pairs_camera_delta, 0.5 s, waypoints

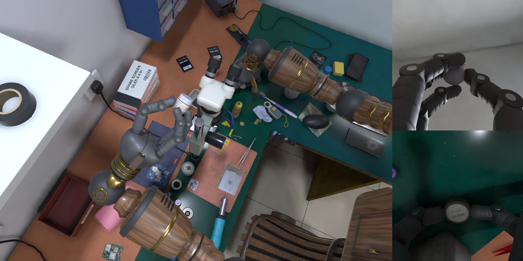R 192 -182 1100, -7 37 93, -96 22 -16, 28, tips 0 -24 129, 23 92 138, 0 21 130, -23 92 138. L -40 -42 515, 65 -71 -25, -75 -58 -31, 21, tips 0 16 145, 23 -1 142, 0 -23 148, -23 0 142. Camera 954, 4 -36 -93

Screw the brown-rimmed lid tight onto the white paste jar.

R: position x=+1 y=+1 z=+6 rotation rx=+0.1 ry=+1.5 rz=-0.3 grip=+5 thumb thumb_x=+0 thumb_y=-3 thumb_z=+0 index index_x=+0 index_y=+1 index_z=+0 middle middle_x=+0 middle_y=+3 middle_z=+0 ring ring_x=+0 ring_y=+1 ring_z=+0 | L: position x=+0 y=-1 z=+1 rotation rx=+0.2 ry=-0.2 rz=+0.1 grip=-14 thumb thumb_x=+0 thumb_y=-18 thumb_z=-7 index index_x=+0 index_y=-1 index_z=+0 middle middle_x=+0 middle_y=+31 middle_z=-13 ring ring_x=+0 ring_y=+0 ring_z=+0
